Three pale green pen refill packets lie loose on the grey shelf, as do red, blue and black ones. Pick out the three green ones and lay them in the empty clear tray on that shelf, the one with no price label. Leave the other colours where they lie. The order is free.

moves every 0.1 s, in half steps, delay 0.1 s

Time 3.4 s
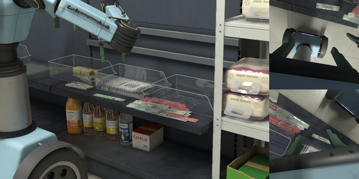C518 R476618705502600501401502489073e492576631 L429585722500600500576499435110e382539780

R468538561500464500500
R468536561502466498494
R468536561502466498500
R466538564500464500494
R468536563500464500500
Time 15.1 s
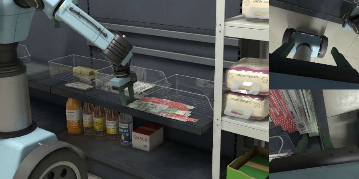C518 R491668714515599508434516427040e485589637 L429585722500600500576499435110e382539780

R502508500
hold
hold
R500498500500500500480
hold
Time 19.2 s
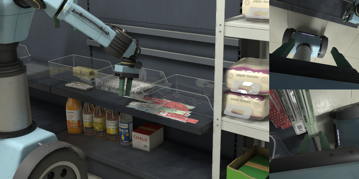C518 R487657715486597478434474430029e485586654 L429585722500600500576499435110e382539780

R562434518528498481500
R578452523523498486500
R595470527517496490500
R601486527509496493500
R601498527506496495500
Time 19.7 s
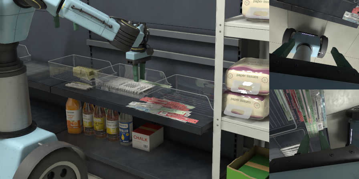C518 R506643720500600500433500425029e492578646 L429585722500600500576499435110e382539780

R593518525504498496500
R578540521502498496500
R549564513
R521580506
R506586503502500498500
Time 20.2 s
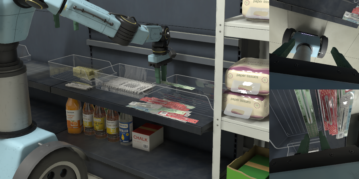C518 R527650726502600503435503424029e490577661 L429585722500600500576499435110e382539780

R504580504
R502558502
R498534502500500498510
R498516500500500498507
hold
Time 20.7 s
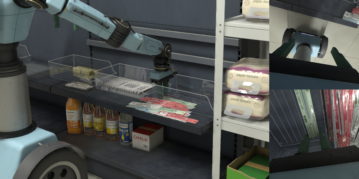C518 R528667727503600504435505424029e482581673 L429585722500600500576499435110e382539780

hold
R500500500
hold
hold
R500472500
R498442498
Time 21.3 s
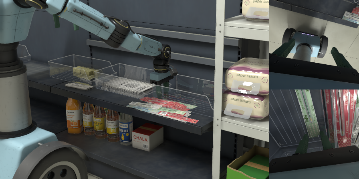C518 R528668727503600504435505424036e482581674 L429585722500600500576499435110e382539780

R495418494
R495406490
R507412469500498502500e538468434
R517430442500496502504
R526460417500496500500
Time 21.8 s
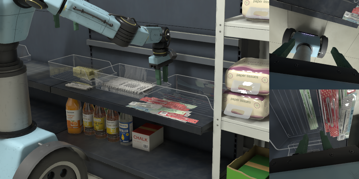C518 R529647724504600504436505424036e491576657 L429585722500600500576499435110e382539780

R533486402500496500505
R537500398500496500500
R537500400500496498500
R535500398500496498500
R535500398500496498504
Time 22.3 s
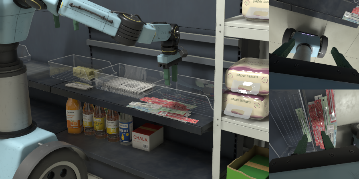C518 R538642699505600504439506421042e495571634 L429585722500600500576499435110e382539780

R535510406500496498500
R534522414500496498503
R528546435
R522564458500498500500
R514566479
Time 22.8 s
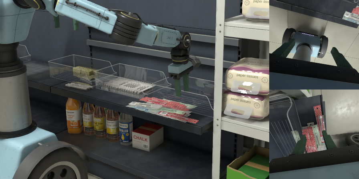C518 R547647675506600505442507419049e494568621 L429585722501600500576499435110e382539780

R509552491
R504530496
hold
hold
hold
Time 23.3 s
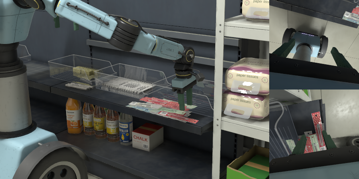C518 R549659672506600505442507419049e493574625 L429585722500600500576499435110e382539780

R502506504500500500497
R507514507500498500493
R511520511
R513524511500498500500
R511524509500498498500
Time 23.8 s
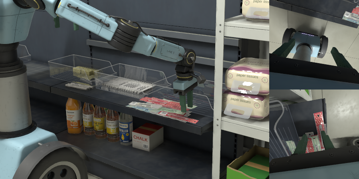C518 R550662673505600505443507418042e492575629 L429585722500600500576499435110e382539780

R507522505500498498500
R502518502
R500512502
R498506502
R494502505
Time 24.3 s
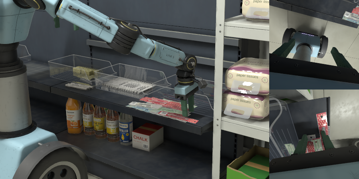C518 R551667675506600505444507418042e492578635 L429585722500600500576499435110e382539780

R489502507
R487500507
R487500507
R491500507
R494500505
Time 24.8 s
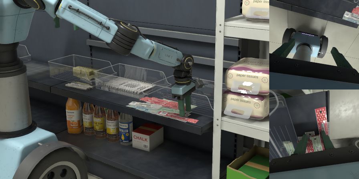C518 R548667677506600505444507418042e491579633 L429585722500600500576499435110e382539780

hold
hold
R500500500500500500479
hold
hold
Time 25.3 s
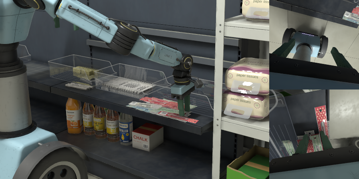C518 R548667677506600505444507418037e491579633 L429585722500600500576499435110e382539780

hold
hold
hold
R500498500
R498496498
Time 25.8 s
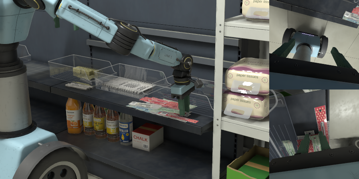C518 R548667677506600505444507418029e491579633 L429585722500600500576499435110e382539780

R493498493500506500500
R491498489500510500500
R491490491494510499500
R493482495488508497500
R496476498481504494500e508482501
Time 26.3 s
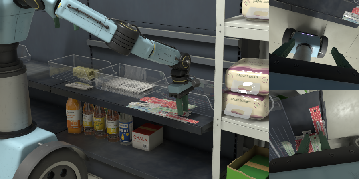C518 R546665675507600501439506421029e491578629 L429585722500600500576499435110e382539780

R496472498479502494500
R498470500479502494500
R500474498479502494500
R509476493485502493500
R519480484489500493500
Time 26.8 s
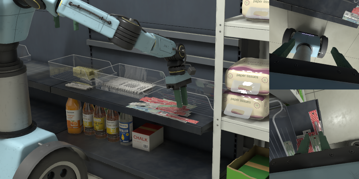C518 R546658674514598483437495422029e493574631 L429585722500600500576499435110e382539780

R526482477493500491500
R526484477493500491500
R526482477493500491500
R526482477493500493500
R526482477493500493500
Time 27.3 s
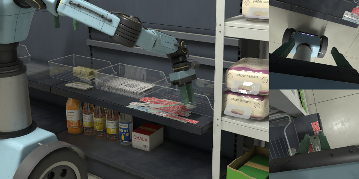C518 R553653669522595476437495423029e494572630 L429585722500600500576499435110e382539780

R524482478491500491500
R524482478491500491500
R524484480493500491500
R522486480495500492500
R517488484495500494500
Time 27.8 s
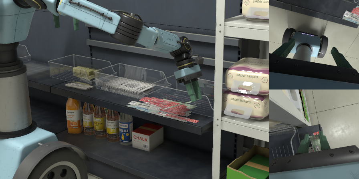C518 R560648663529591470436495423029e495570629 L429585722500600500576499435110e382539780

R509492493498500496500
hold
R500500500
hold
hold
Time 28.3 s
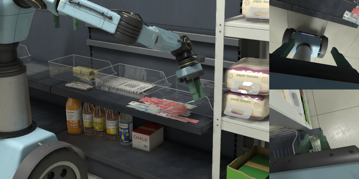C518 R561647661531590469436495423029e495569629 L429585722500600500576499435110e382539780

hold
hold
hold
R500486500
R500472500502500502500
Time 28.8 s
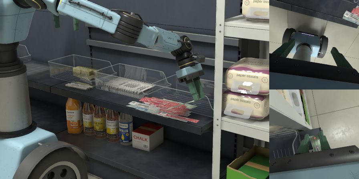C518 R561647661531590469436495423029e495569629 L429585722500600500576499435110e382539780

R491468509516500517500
R480474520531502531500
R471484533542512538500
R466492541546526536500
R466498547532546523500
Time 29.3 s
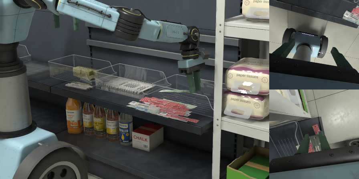C518 R557640667509599491432499427029e496565625 L429585722500600500576499435110e382539780

R470500547515564511500
R474502547504572504500
R476502544502572500500e501504512
R476502542502572500500
R476500544502574500500
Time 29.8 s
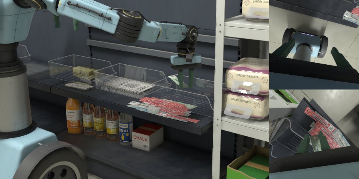C518 R549640679500600501402500479029e496568628 L429585722500600500576499435110e382539780

R474502545500574500500
R476500544500572500500
R476500546502574500500
R476502548502576500500
R478504548502574502500
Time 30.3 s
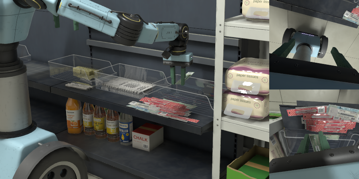C518 R543640690501600501409500541029e495571632 L429585722500600500576499435110e382539780

R478502548502574502500
R478502548502574500500
R479502550502574500500
R481502550502574500500
R481502550502574500500e495508537
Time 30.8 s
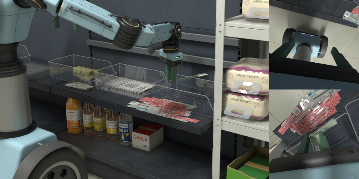C518 R536641705501600502463498593029e493575641 L429585722500600500576499435110e382539780

R481502552502574502500
R481504552502574502500
R479504550502574500500
R481506552502574500500
R483520550502572500500
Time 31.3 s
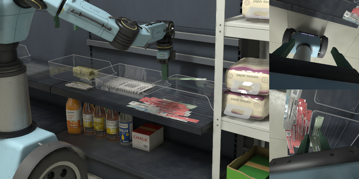C518 R531642718502600502531497595029e491578652 L429585722500600500576499435110e382539780

R486536546502564500500
R493560529502540500500
R499576512502514498500
R502582502
R504578502
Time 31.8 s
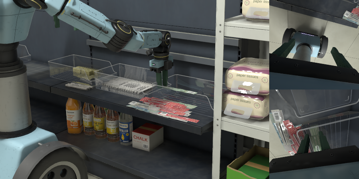C518 R528656727502600503564497576029e485583665 L429585722500600500576499435110e382539780

R502556502500500500500
R502530500500502500510
R502510500500500500507
R500504500500500500500
hold
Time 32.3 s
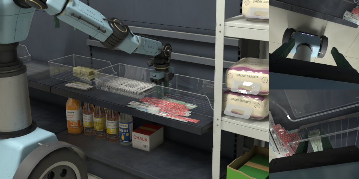C518 R528667727502600502564497576036e480582675 L429585722500600500576499435110e382539780

hold
hold
R500474500
R498448498
R498424496e529496441
R496412496500500500504
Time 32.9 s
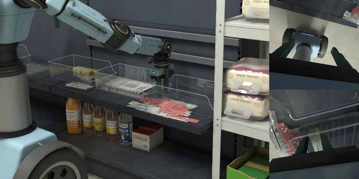C518 R528661727502600503565497576036e482583669 L429585722500600500576499435110e382539780

R487408489
R476412478500500502512
R458432462
R443450447498498502512
R434462438
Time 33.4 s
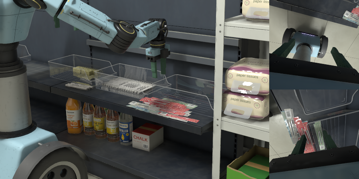C518 R523639722503600503565496576050e489582652 L429585722500600500576499435110e382539780

R434468438500500502511e504496413
R430472436
R432474436498500502507
R443476445
R458482458
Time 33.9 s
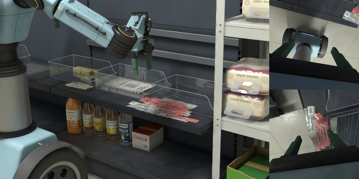C518 R507630706503600503564496576080e489581629 L429585722500600500576499435110e382539780

R476490476
hold
hold
hold
hold
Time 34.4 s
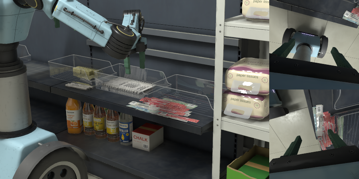C518 R500627699502600503565497576081e489580623 L429585722500600500576499435110e382539780

hold
hold
hold
hold
hold
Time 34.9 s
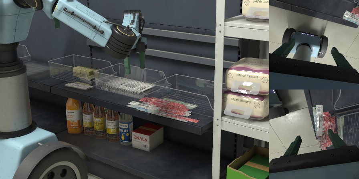C518 R500627699502600503565497576081e489580623 L429585722500600500576499435110e382539780

hold
hold
hold
hold
hold
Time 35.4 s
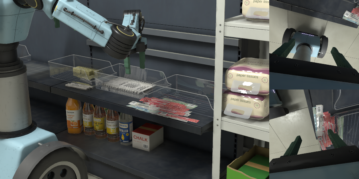C518 R500627699502600503565497576081e489580623 L429585722500600500576499435110e382539780

done
